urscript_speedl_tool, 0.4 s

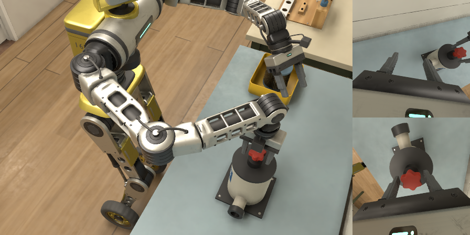R 233 903 577, 0 100 0, 87 0 -49, 63. L 360 828 768, 36 75 -56, -84 0 -55, 66. Base. Camera 1114, 0 78 62, 100 0 0

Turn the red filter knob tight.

speedl(in_tool([-0.001, -0.002, 0.003, 0.00, 0.00, -1.90]), a=5) # right
rq_move(110) # right
speedl(in_tool([0.000, 0.000, 0.000, 0.00, 0.00, 0.00]), a=5) # left
rq_move(101) # left
set_base([0.000, 0.000, 0.000])
